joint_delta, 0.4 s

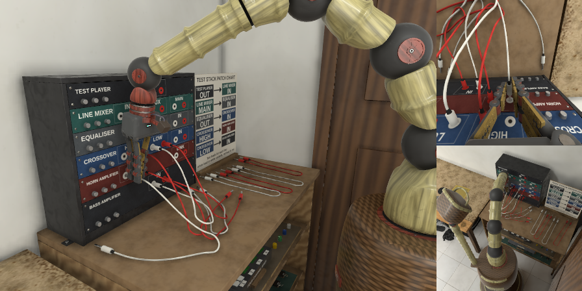R joints -2 27 21 72 -6 50 26, 761 -2 163, 17 -8 -98, 36 93 -1, 12. Torso joints 139. Base. Camera 396 724 461, 18 -95 -27, -98 -18 0

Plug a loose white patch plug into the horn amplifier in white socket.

R507537483457504523489488 B500500500
